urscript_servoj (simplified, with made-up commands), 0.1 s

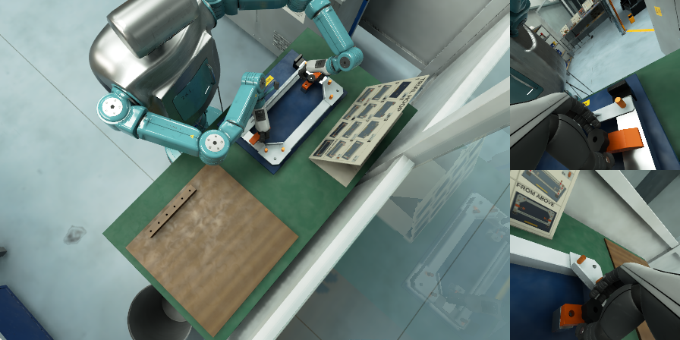R joints 89 -10 -100 92 60 -114 145, 409 49 75, 0 0 -100, 71 -71 0, 43, tips 15 18 124, 21 75 125, 4 76 125. L joints 95 48 -103 69 116 -104 -141, 452 357 76, 0 0 -100, 95 30 1, 42, tips 15 -18 124, 21 -76 126, 4 -76 125. Torso joints 286. Base. Camera 618 -323 1201, -12 19 -97, 83 56 0
right: servoj([1.5466, -0.1696, -1.7389, 1.6054, 1.0448, -1.9860, 2.5332])
right: rq_move(142)
right: set_thumb([0.015, 0.018, 0.124])
right: set_index([0.021, 0.075, 0.125])
right: set_middle([0.004, 0.076, 0.125])
left: servoj([1.6548, 0.8312, -1.8003, 1.2107, 2.0242, -1.8084, -2.4684])
left: rq_move(143)
left: set_thumb([0.015, -0.018, 0.124])
left: set_index([0.021, -0.076, 0.126])
left: set_middle([0.004, -0.076, 0.125])
set_torso([0.286])
set_base([0.000, 0.000, 0.0000])

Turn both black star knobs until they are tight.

right: servoj([1.5282, -0.0466, -1.7361, 1.8195, 0.8416, -1.8747, 2.2053])
right: set_index([0.021, 0.076, 0.125])
right: set_middle([0.004, 0.077, 0.125])
left: servoj([1.6337, 0.9359, -1.7652, 1.2388, 2.1498, -1.6632, -2.1565])
left: rq_move(142)
